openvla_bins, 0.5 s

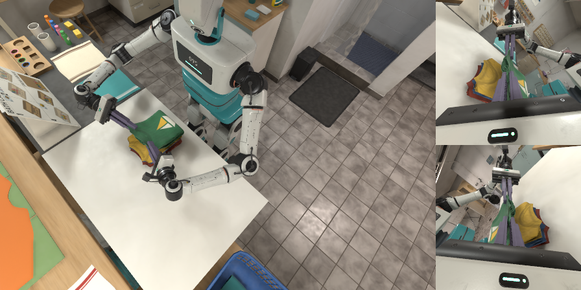R -375 -76 955, 81 57 11, -54 67 50, 7. L -291 2 923, -51 -62 59, 42 -78 -46, 8. Base. Camera 980, 7 -44 -90

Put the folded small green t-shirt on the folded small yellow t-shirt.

120 141 136 157 148 124 11 120 140 137 150 151 111 14 128 128 128
